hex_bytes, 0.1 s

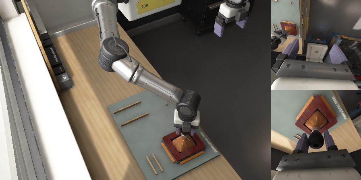R 139 954 602, 0 100 0, 99 0 -15, 47. L 317 652 860, 0 100 0, 90 0 44, 94. Camera 1096, -5 75 65, 100 7 0

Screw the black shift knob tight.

8007FC7FE7FF80076D9FE800800800800800800000
